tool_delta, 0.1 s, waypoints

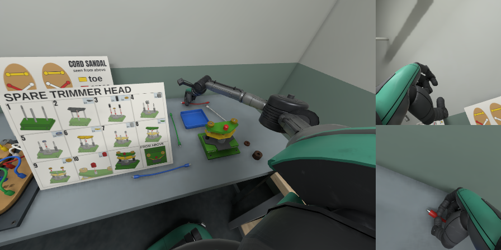R 13 445 640, -24 97 -3, -13 0 99, 0, tips 18 37 106, 19 52 108, 7 44 64, -10 41 57, -22 41 52. L -414 -131 164, -38 66 65, 33 76 -57, 15, tips 17 -25 107, 17 -68 108, 7 -43 75, -10 -40 66, -21 -39 60. Base. Head -30 38. Camera 455, 4 70 72, 100 -6 0

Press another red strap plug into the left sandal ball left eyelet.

R495500452t500508496i501492496m500500500r500500500l500500500 L500500500500500501501t500500500i500500500m500500500r500500499l500500500 B500500500 E501499
